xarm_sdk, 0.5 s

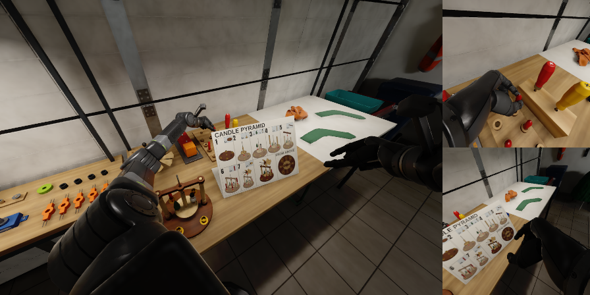R 462 48 334, 0 64 -77, 100 -1 0, 21, tips 15 21 124, 15 72 126, 6 44 75, -10 40 66, -21 39 59. L 570 624 125, 54 -42 -73, -61 -79 0, 1, tips 15 -34 124, 16 -57 126, 7 -44 65, -10 -41 58, -21 -41 52. Base. Head 44 39. Camera 60 63 604, 55 54 -64, 70 -72 -1
right.set_servo_cartesian([462.1, 47.7, 333.8, -180.0, -39.9, 89.6])
right.set_gripper_position(190)
right.move_thumb(15.0, 21.1, 124.2)
right.move_index(15.5, 71.5, 125.7)
right.move_middle(6.3, 43.5, 74.6)
right.move_ring(-9.7, 40.1, 66.5)
right.move_little(-21.4, 39.2, 59.2)
left.set_servo_cartesian([570.1, 624.2, 124.8, 179.7, -43.0, -37.5])
left.set_gripper_position(12)
left.move_thumb(14.9, -33.8, 124.3)
left.move_index(15.8, -56.8, 125.7)
left.move_middle(6.6, -43.7, 64.8)
left.move_ring(-9.6, -41.4, 57.6)
left.move_little(-21.2, -40.5, 52.4)
base.move(0.0, 0.0, 0.0)
head.move(44.0, 39.0)

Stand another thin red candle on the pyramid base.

right.set_servo_cartesian([462.2, 47.7, 333.8, -180.0, -39.9, 89.7])
right.set_gripper_position(194)
right.move_thumb(14.9, 21.2, 124.2)
right.move_index(15.3, 71.7, 125.7)
right.move_middle(6.3, 43.8, 74.4)
right.move_ring(-9.5, 40.3, 66.1)
right.move_little(-21.2, 39.2, 59.1)
left.set_servo_cartesian([551.9, 603.6, 138.3, 179.5, -43.0, -40.1])
left.set_gripper_position(5)
left.move_thumb(17.0, -51.2, 118.6)
left.move_index(18.8, -39.0, 118.7)
left.move_middle(6.6, -44.7, 63.0)
left.move_ring(-10.6, -42.5, 56.2)
left.move_little(-21.2, -41.6, 50.8)
base.move(0.1, 0.0, 0.0)
